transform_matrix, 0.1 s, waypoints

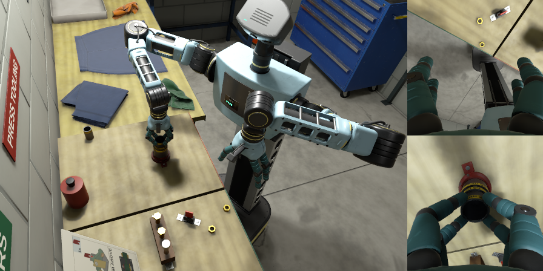R 333 -211 966, -1 0 -100, -71 71 0, 18, tips 19 -17 130, 19 18 130, -19 19 130, -19 -19 130. L 368 185 1193, 0 0 -100, 0 -100 0, 112, tips 19 66 131, 19 -66 131, -19 -66 131, -19 66 131. Base. Camera 860 409 1878, -54 -41 -74, -67 74 7
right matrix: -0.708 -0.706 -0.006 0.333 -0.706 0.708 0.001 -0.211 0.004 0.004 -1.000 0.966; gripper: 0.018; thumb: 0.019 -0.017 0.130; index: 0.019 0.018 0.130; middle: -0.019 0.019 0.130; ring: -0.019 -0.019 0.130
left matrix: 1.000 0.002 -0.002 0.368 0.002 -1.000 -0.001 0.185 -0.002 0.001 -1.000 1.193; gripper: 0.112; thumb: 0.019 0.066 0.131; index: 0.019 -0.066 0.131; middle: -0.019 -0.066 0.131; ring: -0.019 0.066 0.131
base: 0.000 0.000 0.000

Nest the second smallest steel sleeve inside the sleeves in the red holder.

right matrix: -0.707 -0.707 -0.003 0.333 -0.707 0.707 0.004 -0.211 -0.001 0.006 -1.000 0.957; gripper: 0.004; thumb: 0.019 -0.007 0.127; index: 0.019 0.000 0.123; middle: -0.019 0.003 0.124; ring: -0.019 -0.002 0.124
left matrix: 1.000 0.002 -0.001 0.368 0.002 -1.000 -0.001 0.185 -0.001 0.001 -1.000 1.193
